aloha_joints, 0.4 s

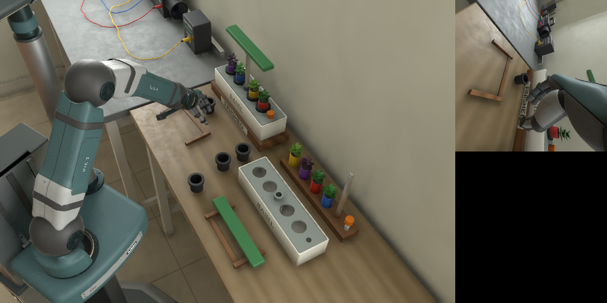R joints -95 31 108 -2 -39, 18 605 130, 36 26 -90, -58 82 0, 38, tips 15 20 124, 21 73 125, 4 73 125. Torso joints 666. Base. Camera 661 -203 1154, -37 54 -76, 82 57 0
[-1.657, 0.533, 1.879, -0.043, -0.686, 0.40, 0.015, 0.020, 0.124, 0.021, 0.073, 0.125, 0.004, 0.073, 0.125, 0.666, 0.000, 0.000, 0.000]

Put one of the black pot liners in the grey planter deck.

[-1.686, 0.627, 1.728, 0.031, -0.647, 0.51, 0.015, 0.014, 0.124, 0.021, 0.080, 0.125, 0.004, 0.080, 0.125, 0.666, 0.000, 0.000, 0.000]
